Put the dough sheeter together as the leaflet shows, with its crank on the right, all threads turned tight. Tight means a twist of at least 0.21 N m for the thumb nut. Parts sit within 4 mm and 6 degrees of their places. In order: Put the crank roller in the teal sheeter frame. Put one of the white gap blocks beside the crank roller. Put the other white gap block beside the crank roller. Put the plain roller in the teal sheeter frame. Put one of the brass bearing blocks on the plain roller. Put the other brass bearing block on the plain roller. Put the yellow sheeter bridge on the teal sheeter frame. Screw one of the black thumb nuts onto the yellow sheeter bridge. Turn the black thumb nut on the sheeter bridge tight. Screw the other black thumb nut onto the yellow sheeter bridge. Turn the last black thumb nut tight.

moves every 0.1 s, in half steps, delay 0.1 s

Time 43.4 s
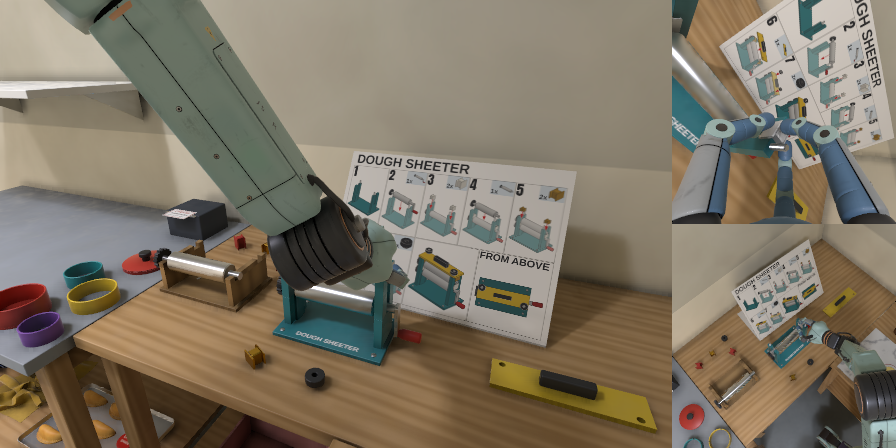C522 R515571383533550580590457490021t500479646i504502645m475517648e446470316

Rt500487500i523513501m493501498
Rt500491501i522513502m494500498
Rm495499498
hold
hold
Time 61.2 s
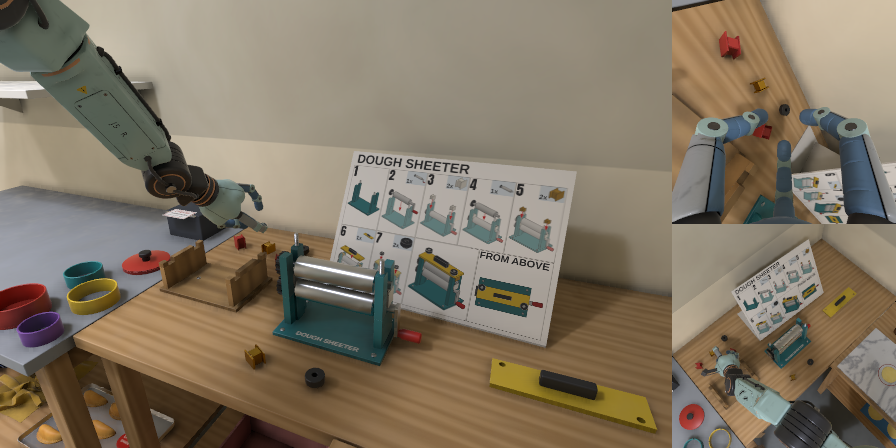C522 R453585452543562565588454486040t500472646i524514646m476514646e412487354

R483566548513516506500t500499500i501500500m499500500
R488550537510512503500t500504499i495497499m505497499
R491532526507508501500t500501500i499500500m501500500
R497516513504504501500
Rm498501501
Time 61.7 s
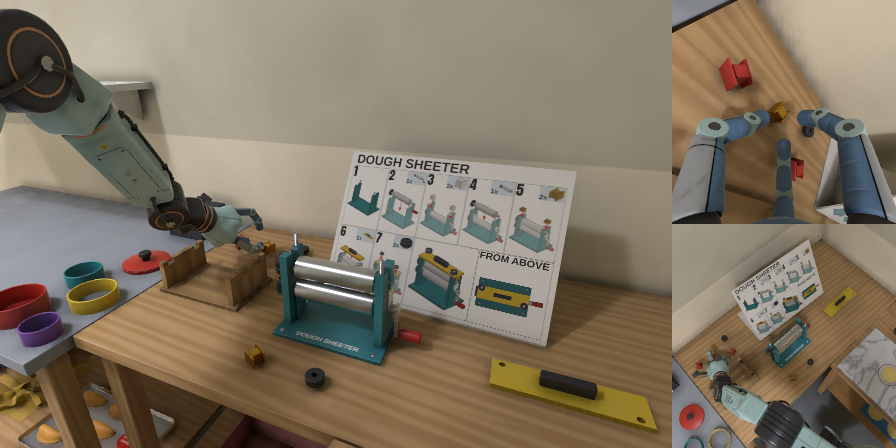C522 R450599463549558565587459472037t500473646i523513646m478513646e409501363

hold
Ri501500500
R502500501
R508506506
R515512513500502500500
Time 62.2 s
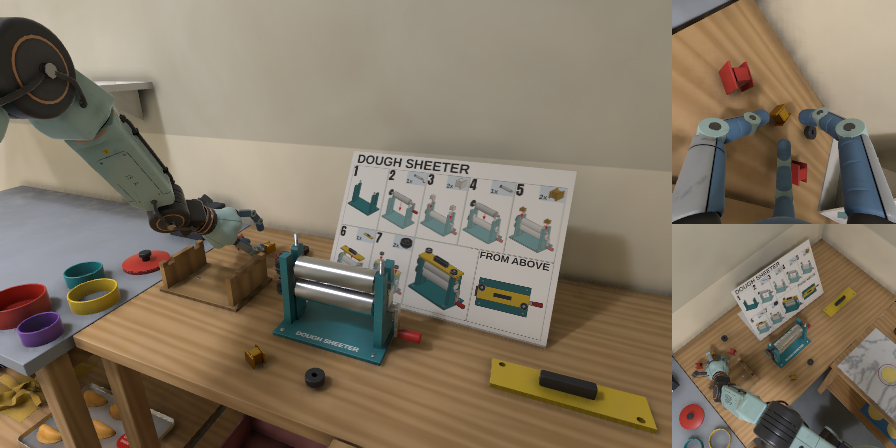C522 R450600464549558566587459471039t500472646i524514647m476514647e410501363

R520518519
R522522523500502500500t500504500i496498500m505497500
R521520522
R513516516t500504500i496498500m505497500
R506508508t500504500i496497500m505497500
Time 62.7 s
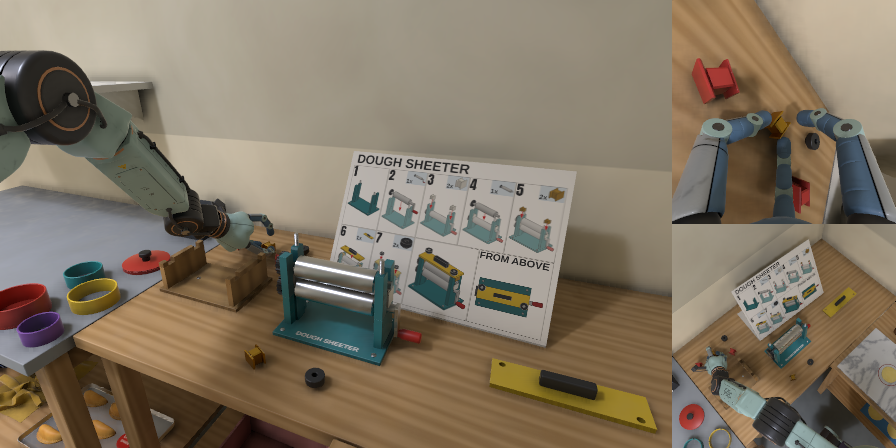C522 R456605469550558565586459470031t500476646i521512647m481511647e412510366

Rt500504500i496497500m505497500
Rt500504500i496497500m505497500
Rt500499500i495498500m501499499
Ri495498500
Ri495498500
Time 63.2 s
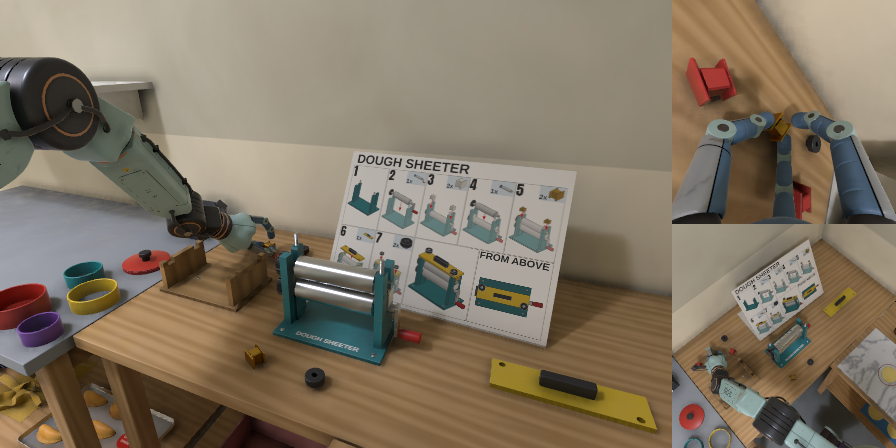C522 R456605469550558565586459470023t500477647i515509647m483510647e412510366

Ri495497500
Ri495497500
Ri495497500
Ri495497500
Ri495497500
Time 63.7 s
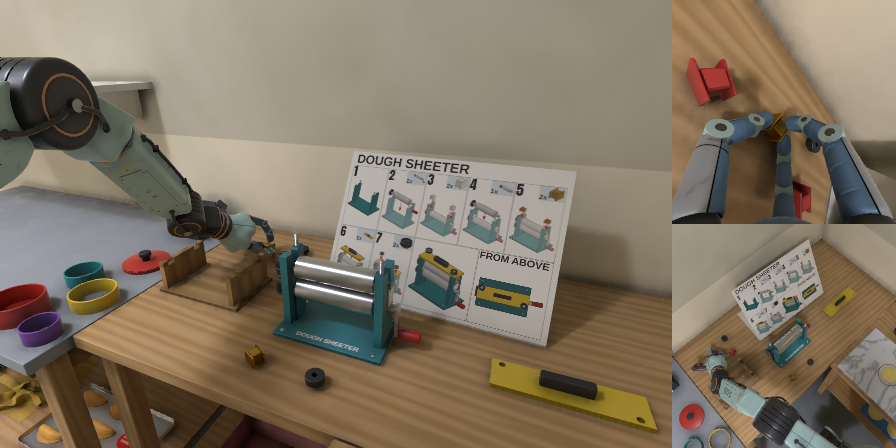C522 R456605469550558565586459470019t500477647i508505647m483510647e412510366

Rt500501500i498499499m502499500
Rt500505498i495497496m506497497
Rt500508497i492495494m510494495
Rt500509496i492495494m511493494
Rt500508497
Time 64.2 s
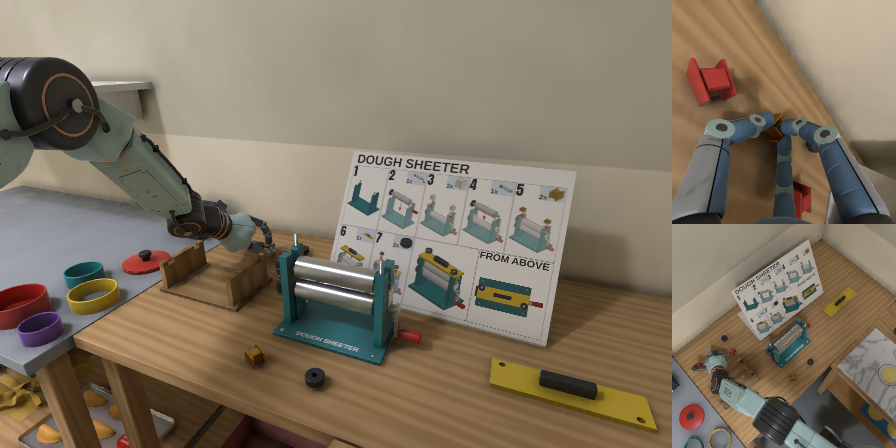C522 R456605469550558565586459470012t500479646i503502644m485509646e412510366

Ri494496496
hold
R500496500t500505498i497498498m506495497
R500482500
R502464494
R508446478501498498500i498499499m506494497
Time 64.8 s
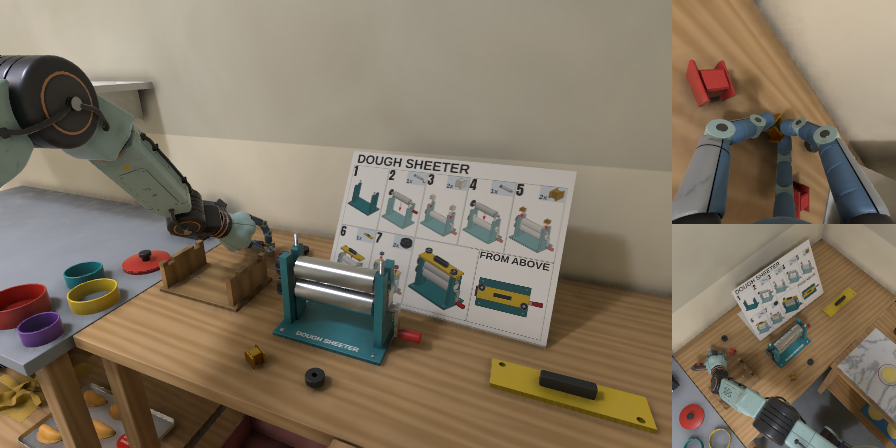C522 R456602469550558565586459470012t500479646i503502644m485509646e412507365

R514432457501494498500t500506498i497499499
R519424443503494500500t500507498i496498498m508493496
R521418437503494500500t500508497i495497497m509492495
R521416434503492500500
R522418433503492500500
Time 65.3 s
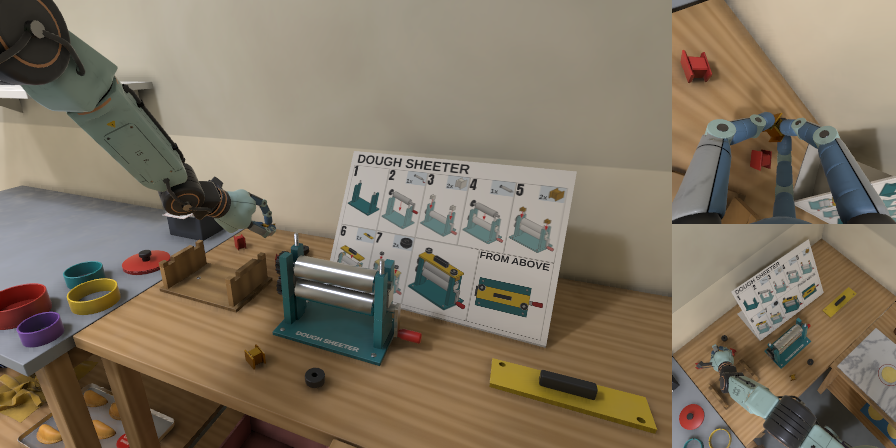C522 R460582456547555569587459474011t500479646i503502644m485509646e415484352

R524420429501492498500
R524426427501492498500
R528432419503492500500
R530440413503492500500
R532454407503494500500i496498498m508491495
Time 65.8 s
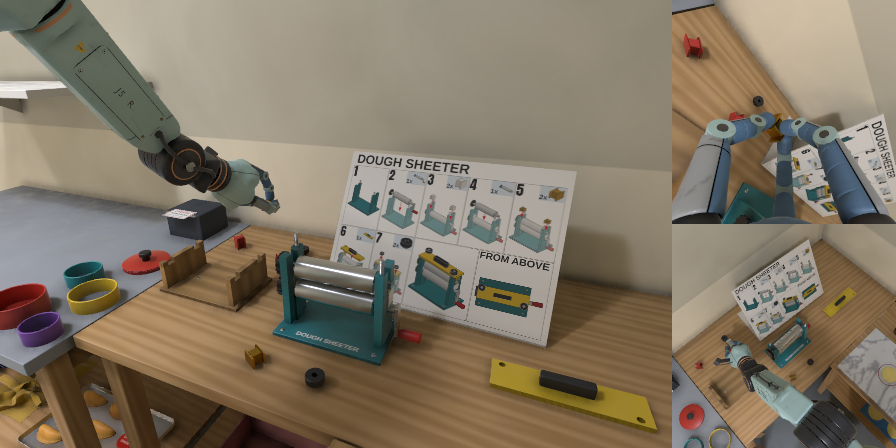C522 R466562436541553574589459480011t500479646i502502644m485509646e416465332

R535468404503494500500
R536484400501492498500
R537496398501492498500
R534506409503492500500
R531512422502494501500
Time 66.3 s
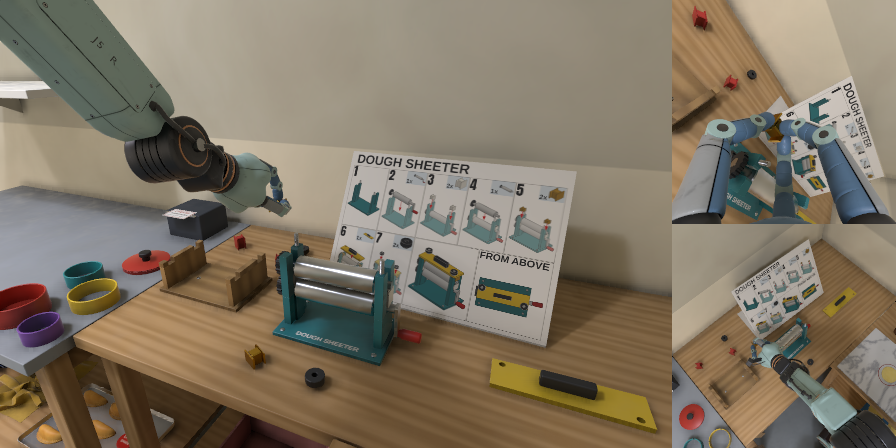C522 R475557409536551578590459485011t500479646i502501644m485509646e418457317

R526522449500496500500
R519524474
R510518490500498500500
hold
Rt500509496i497499498m509490494
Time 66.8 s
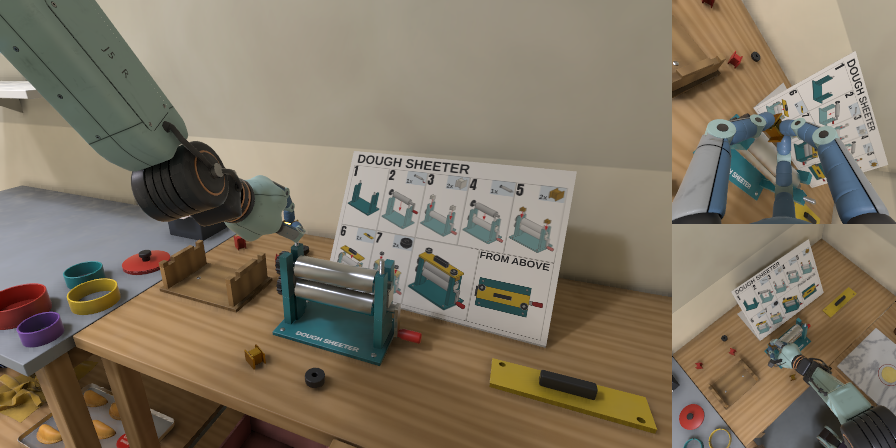C522 R479561399533550580591460488011t500479646i502501644m485509646e422458317

hold
R499502502
R500514500501500498500
R500524497503500497500
R501530498i498499499
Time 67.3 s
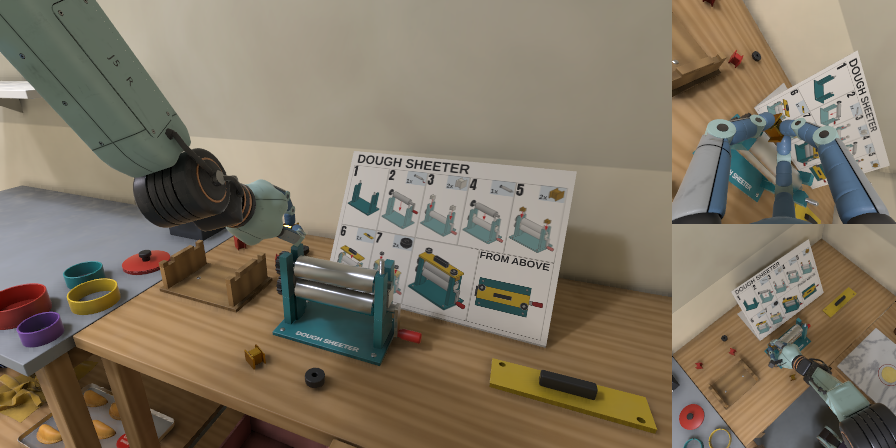C522 R479564399534549580590459487011t500479646i502502644m485509646e423460318

R500530500
R500524500
R500518500
R500516500
R500514500
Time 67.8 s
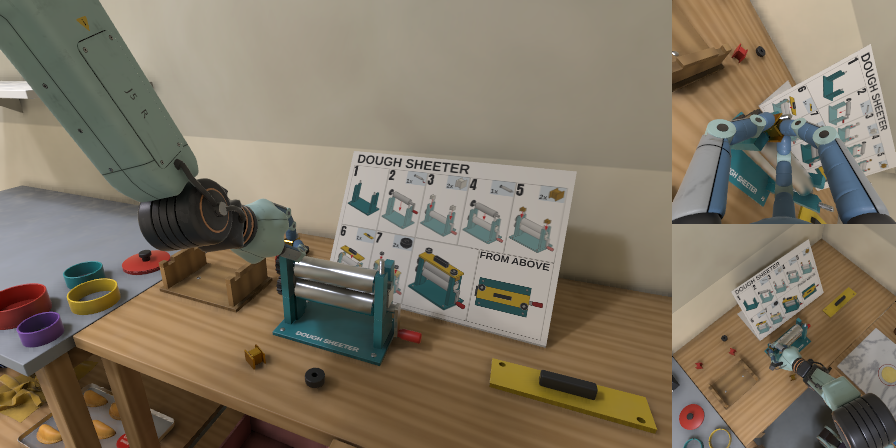C522 R479570399534549580590458487011t500479646i502502644m485509646e427463322

R498514499500498500500
R498514499
R500510500
hold
hold
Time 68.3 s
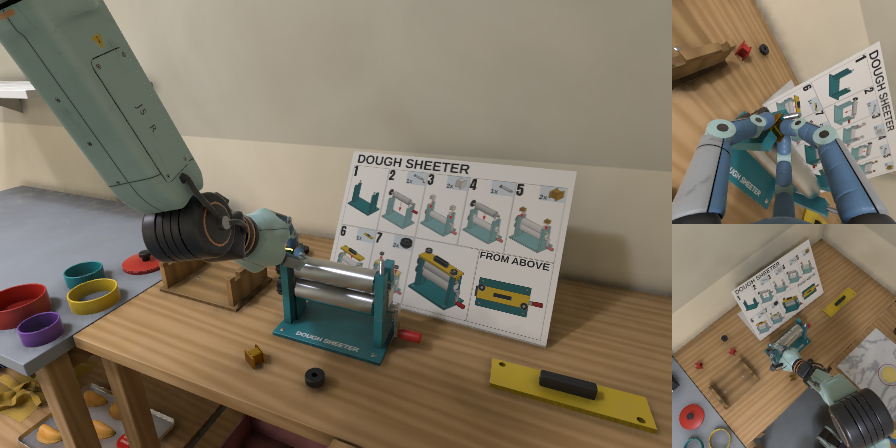C522 R479573399533549581590458488011t500479646i502502644m485509646e429465324

Ri499500500
Rt500507497m507492496
R500498500t500502499m502497499
R500496500t500499500i501500500m499500500
Rt500497500i503502500m497501500
Rt500495500i505503500m496502500
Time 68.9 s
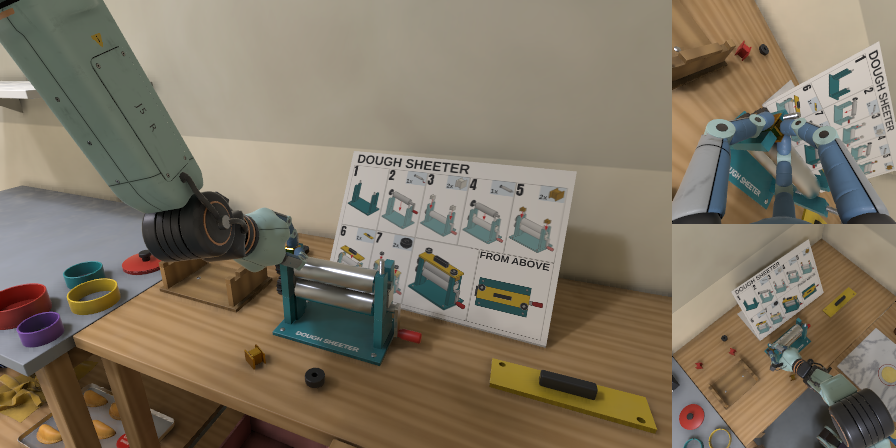C522 R479572399533549581590458488014t500478646i503502645m484510647e428464324

Rt500493500i516509501m494504500
Rt500497500i516509502m496503500
Rt500502500
Ri507504501
Ri505503501
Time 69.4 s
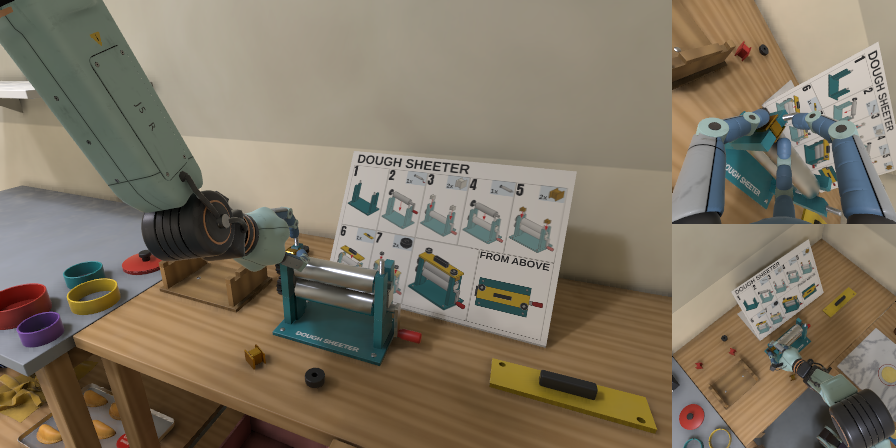C522 R479572399533549581590459488032t500473646i517510645m478513647e428464324

R500498500i505503501
R496492489i506503502
R490486474i502501501
R486480460500494500500
R485482449498484499500t500499500m499500500
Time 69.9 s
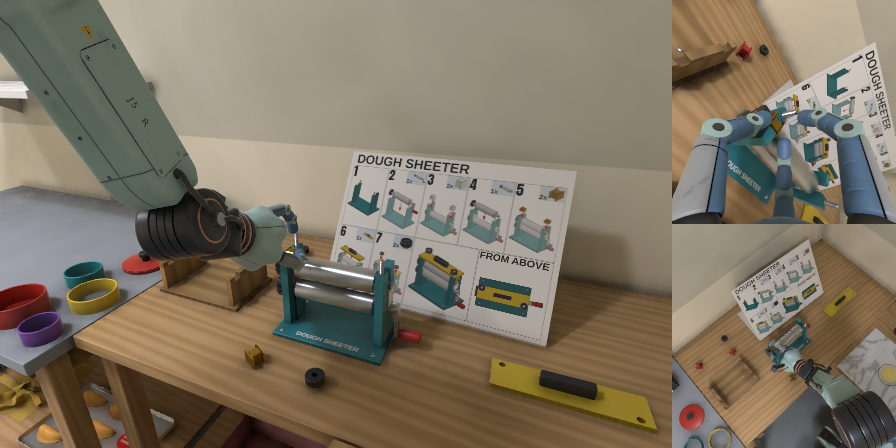C522 R478570395533549581590458488035t500475646i523513647m478513647e426461320

R489502447497474497500
R494528448496466499500
R497538459497462500500
R500536469497462500500t500499500
R500534474496462499500
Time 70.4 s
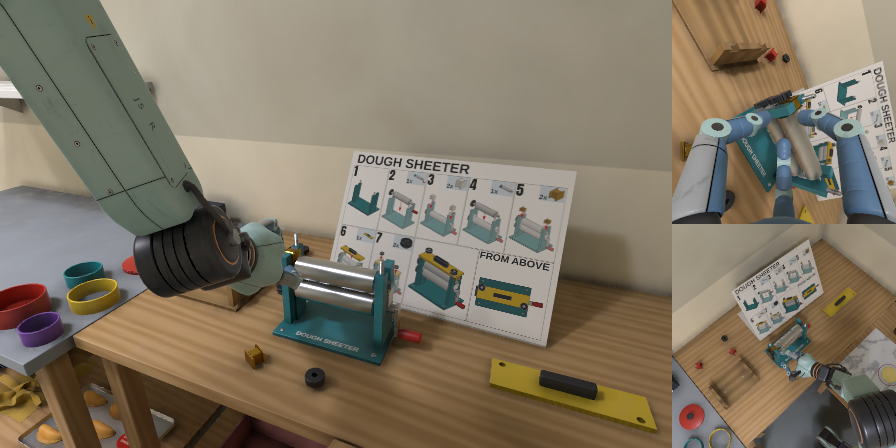C522 R475574383510550586589457515036t500474646i523513647m477513647e436464316

R499534473496462499500
R500538472496462499500
R501542470496462499500t500499500i501500499m499501500
R500542472496464499500
R499542470496464499500
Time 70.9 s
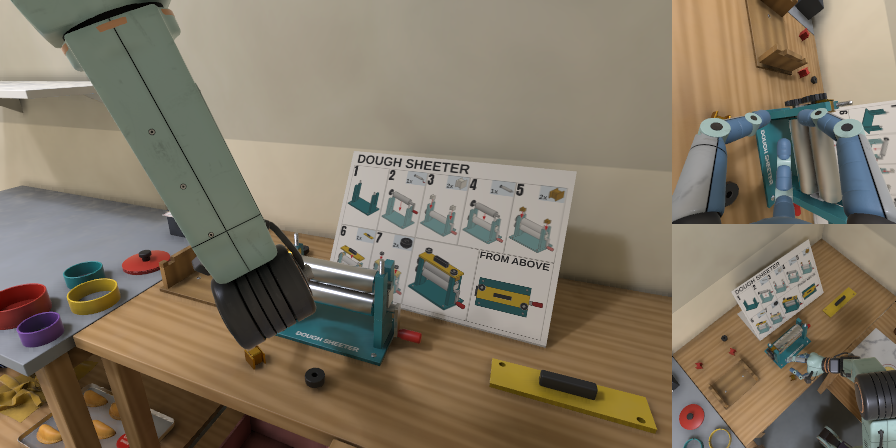C522 R474584375481554582578458546037t500473646i523513647m477513647e451474316

R499544470496464499500i501501500
R499544470497464497500
R499540473497466497500
R499536476496468499500t500499500m499500500
R500528482497476500500
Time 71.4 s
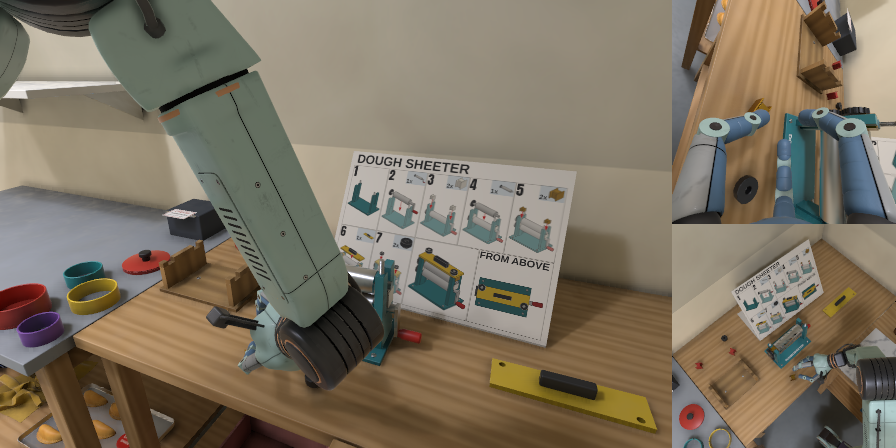C522 R473595367458556571560458568039t500473646i524514646m476514647e460483316

R500520487498484499500
R498510493498490499500
hold
hold
hold
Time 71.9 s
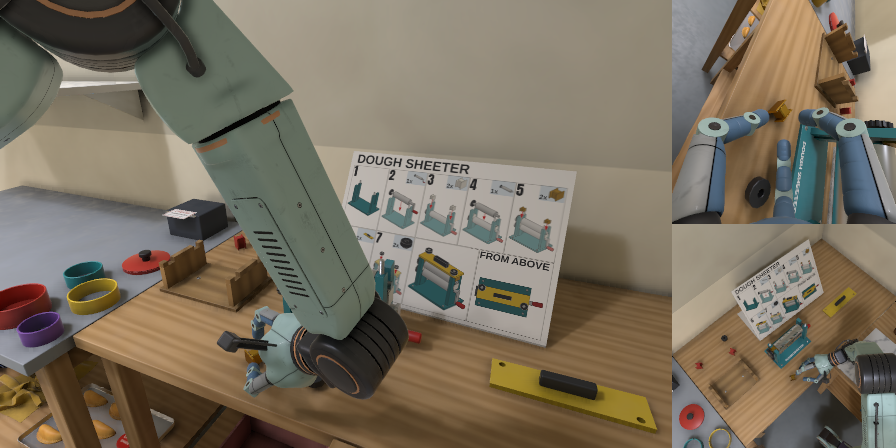C522 R472599364449557564549459577040t500472646i524514646m476514647e463487317

R492506509
R485510519
R478516526
R476520529t500504500i497498500m505498500
R480520525
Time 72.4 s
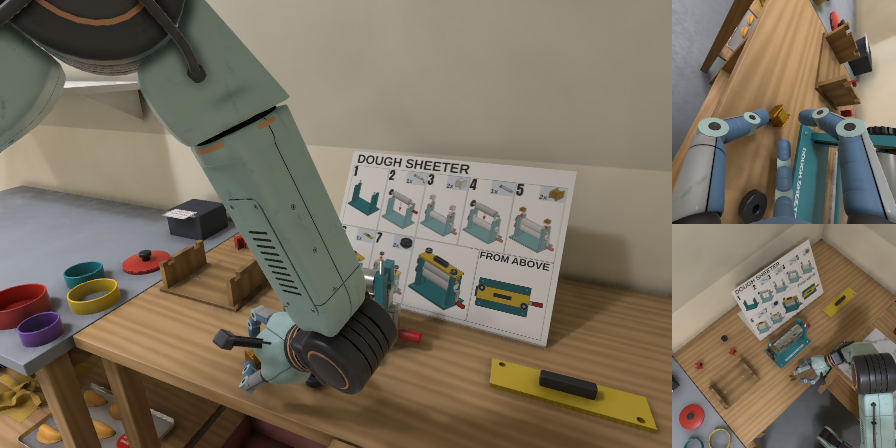C522 R469602369449557564549459577040t500472646i524514646m476514647e462489321

R486514517t500504500i497498500m505498500
R494506508t500504500i496498500m504497500
R497502503t500504500m504497500
Rt500504500i496498500m504497500
Rt500504500i496498500m505497499
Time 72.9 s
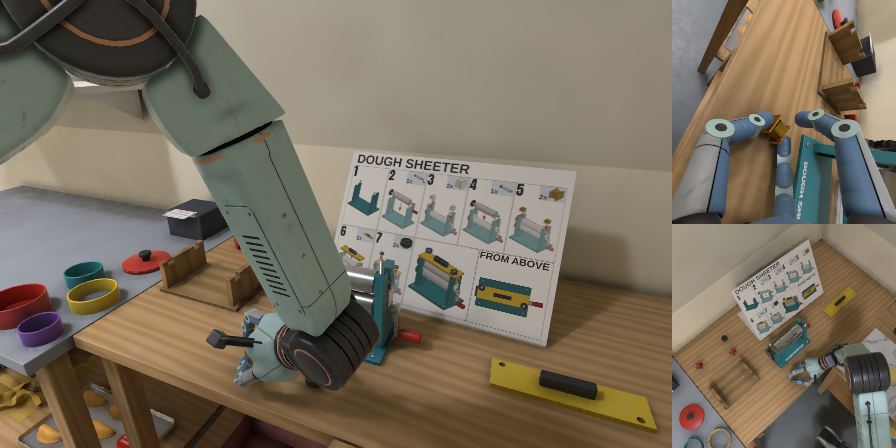C522 R466604372449558564549459577027t500478646i519511646m482510647e462490323

Rt500499500i496498500m500500499
Ri496498500
Ri496498501
Ri496497500
Ri496497500
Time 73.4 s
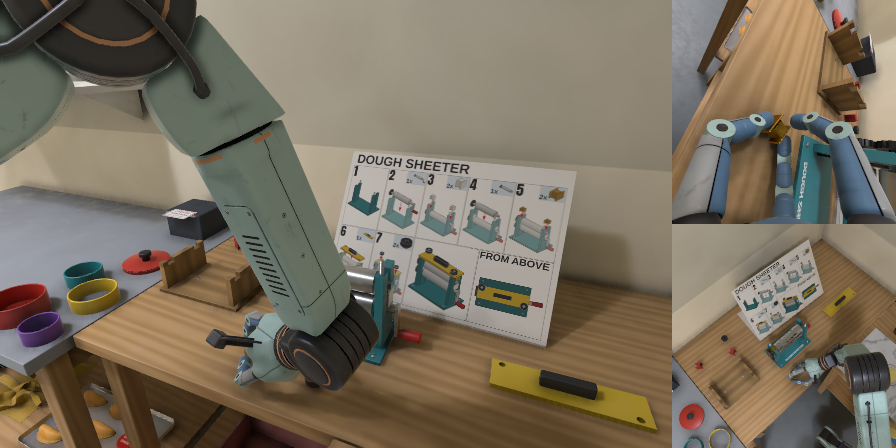C522 R466604372449558564549459577023t500478647i513508647m482511646e462490323

Ri495497499
Ri496497500m499500500
Ri496497500
Ri496498500
Ri495498500
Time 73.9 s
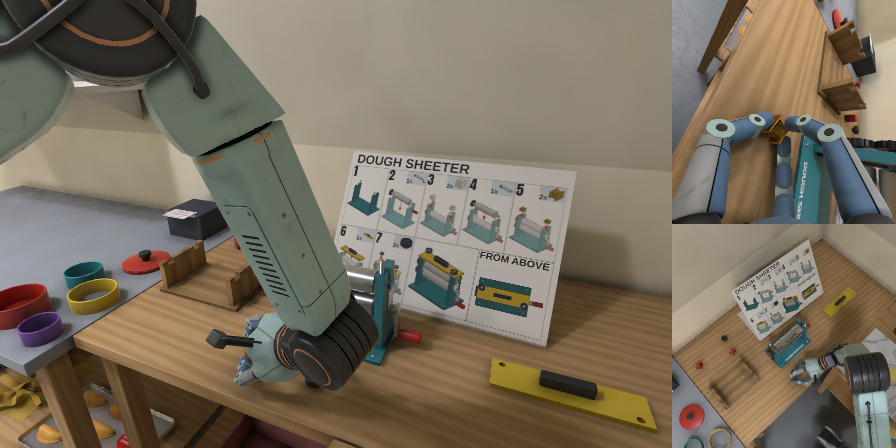C522 R466604372449558564549459577019t500478647i508504647m482511646e462490323

Rt500504499i496498498m504498499
Rt500507498i493496495m509495497
Rm508495497
Rt500506498m507495497
R500498500i496498498
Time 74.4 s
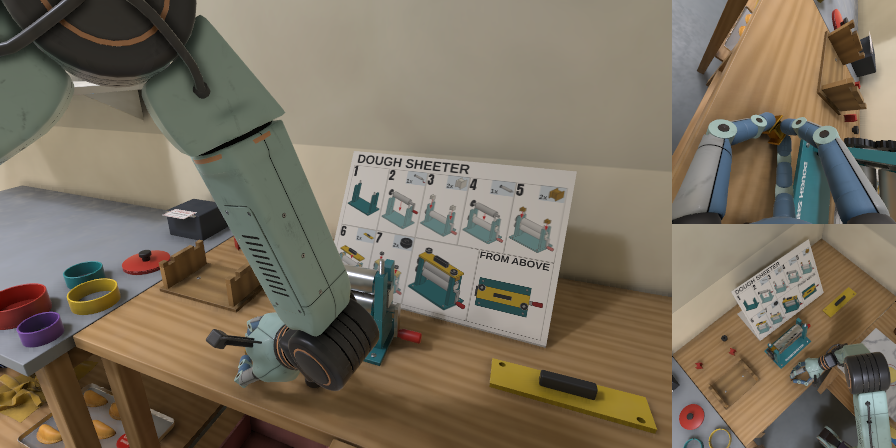C522 R466604372449558564549459577013t500480646i503502645m484510646e462490323

R500482500
R504466501i497498499
R519456502502510501500
R533450504502520501500i497498498m508494496
R547444505502530501500t500507497i496498497
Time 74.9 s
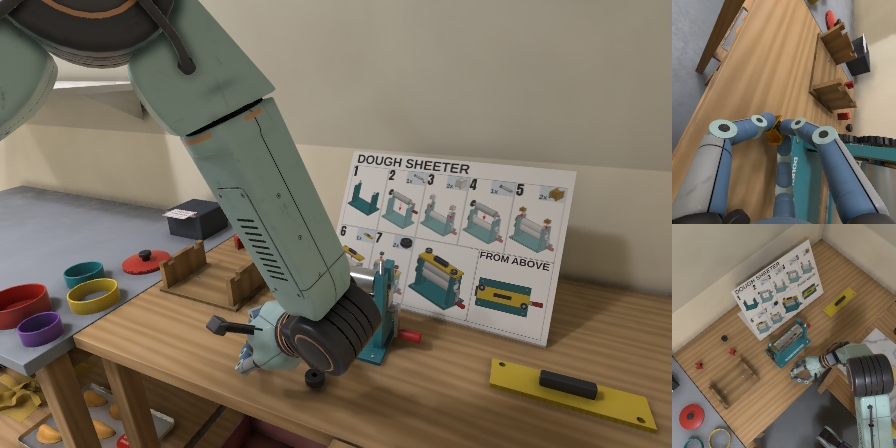C522 R469597372452557567554459574012t500480646i503502645m484510646e459484320

R558438509503534500500t500508497i495497497m509493495
R559436510503536500500m510493495
R559436510503538500500t500508496
R561434511503538500500m510492494
R561436511502538501500i496498497
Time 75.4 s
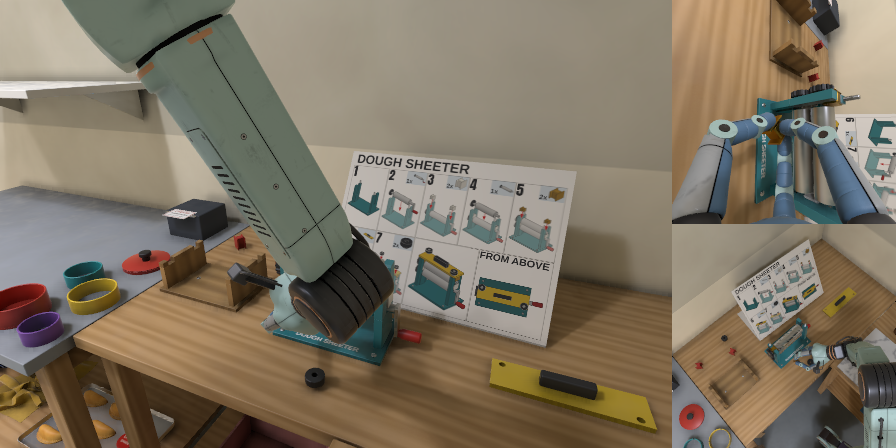C522 R485580375476556580575458552011t500481646i502501645m484510646e451473313

R556440510502538501500
R552444509503536500500
R549450509503536500500
R546456510501538498500
R548458511501538498500i496499499m509491495
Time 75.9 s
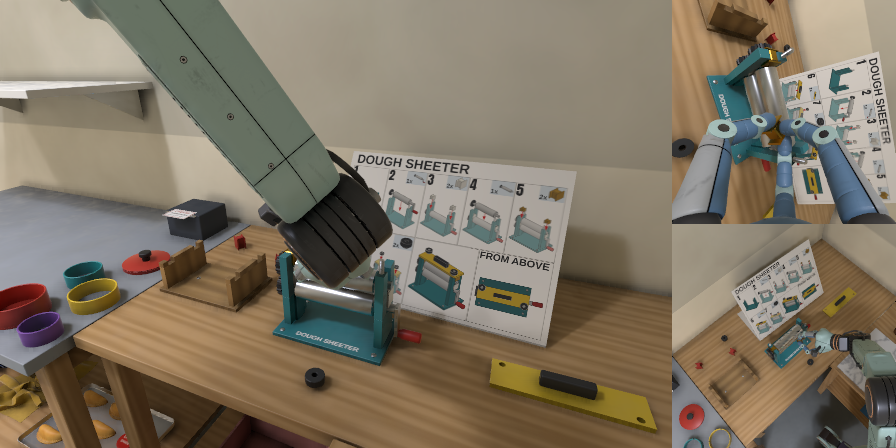C522 R501565378504554584588458522011t500480646i502501644m485510646e442465310

R549462512503534500500
R556478517502530501500
R559494520502528501500
R544510518501522498500
R527518512501514498500
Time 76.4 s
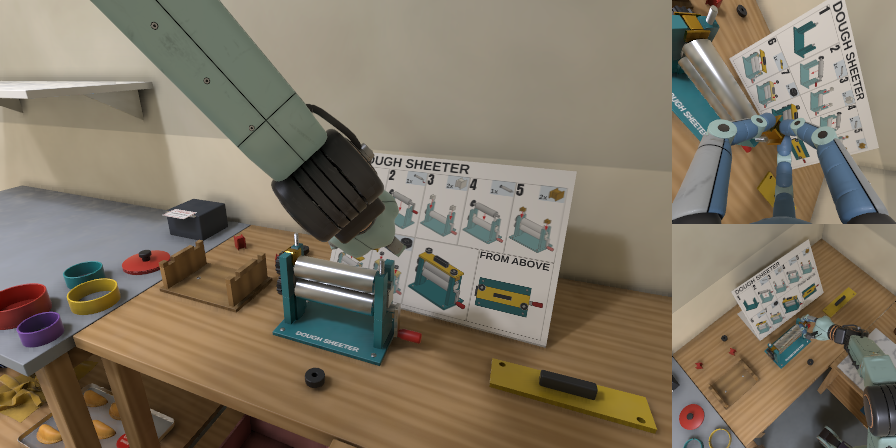C522 R516559382528553580591458496011t500480646i502501645m484510646e441465312

R512514505500508500500
hold
Rt500509496i497499498m509490494
hold
R499500502501500498500
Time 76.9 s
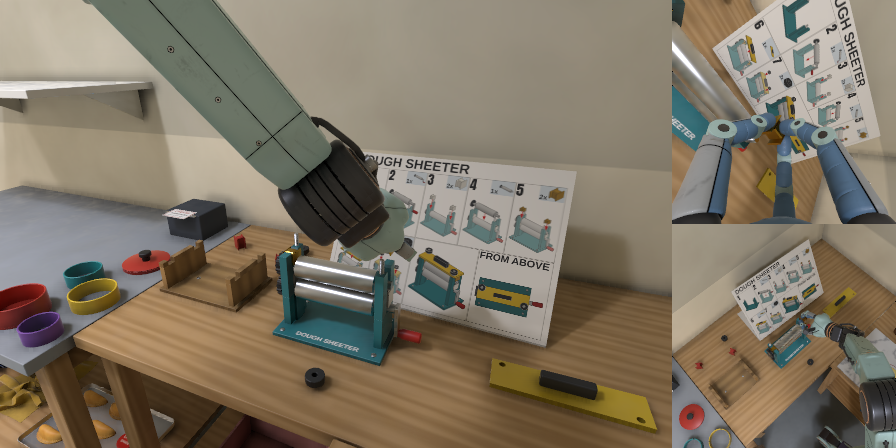C522 R518561382532553578590458491011t500480646i502501645m484509646e442466313

R499506502504500498500
R497512500510502498500
R496518499511502496500
R497522497511504496500
R498526499
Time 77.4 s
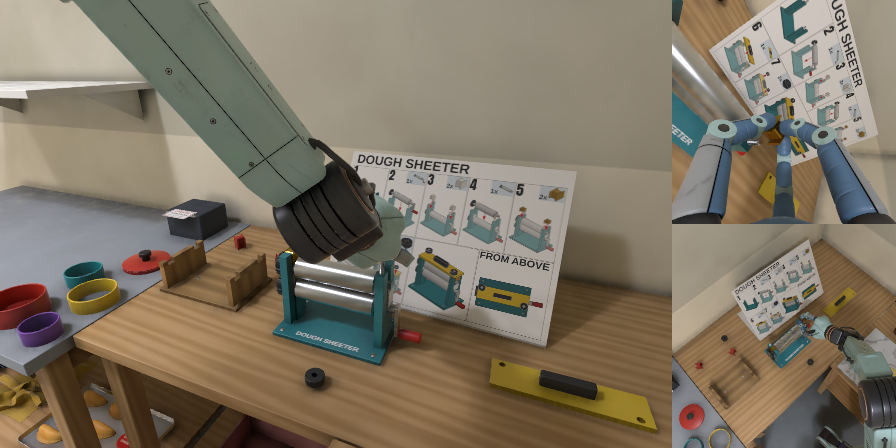C522 R518563383534548581589457488011t500480646i502501645m484509646e443467314

R500526500503500500500
R500524500
R500518500
R500514500
R500516500
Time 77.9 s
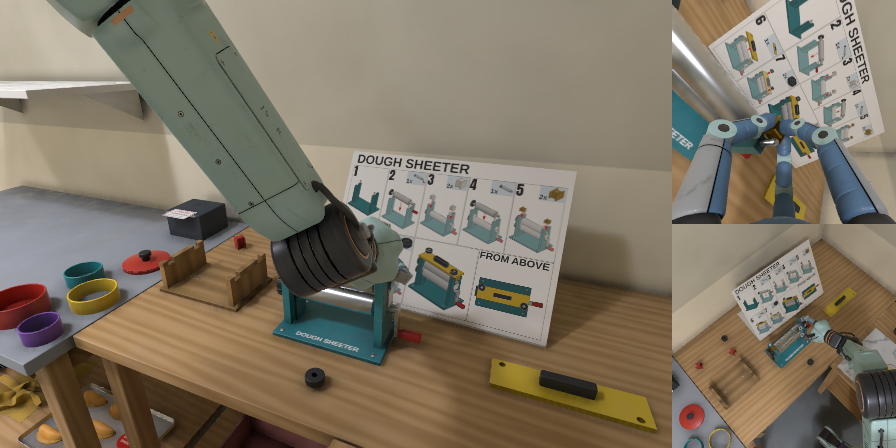C522 R518570383535545582589456486011t500480646i502501645m484509646e448471316

R500516500
R500514500
hold
hold
R498500499
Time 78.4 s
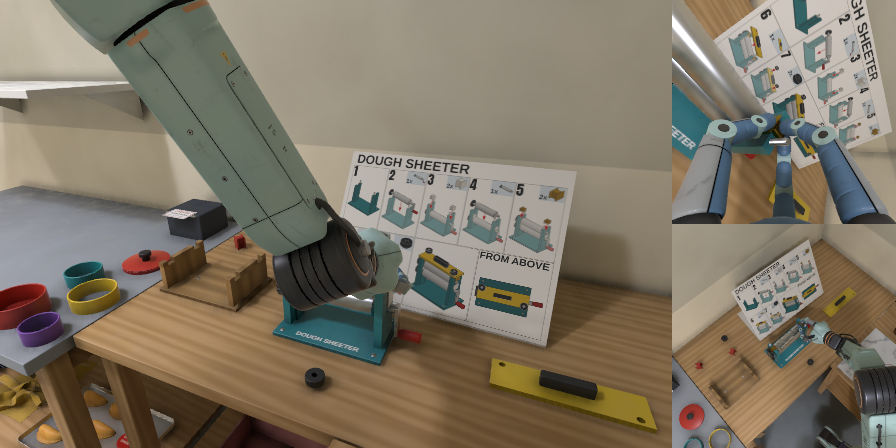C522 R518573383535545582589456486011t500480646i502501645m484509646e449473317

hold
Rt500507497i498499499m508492495
R500496500t500502499i499500500m503497499
R500492500t500499500i501501500m499500500
Rt500497500i503502500m497501500
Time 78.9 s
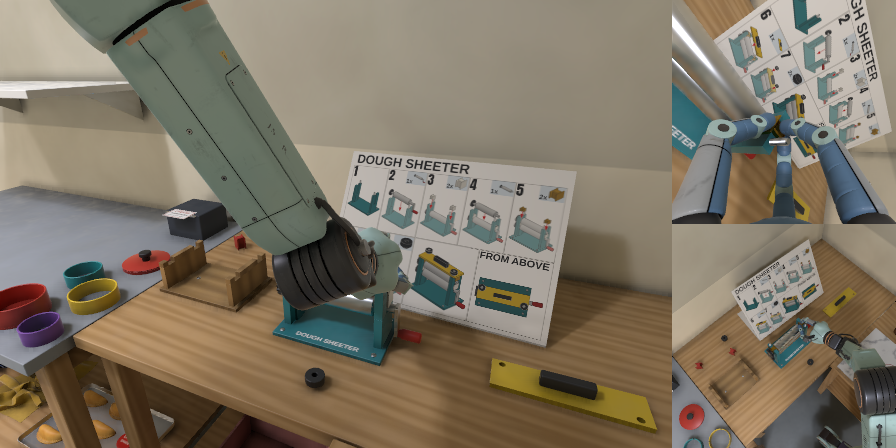C522 R518572382535545582589456486013t500479646i503502645m483510646e449473317

Rt500495500i505503500m496502500
Rt500490500i519510501m492505500
Rt500494500i518510501m493504500
Rt500499500i515508501m497502500
Ri507504501
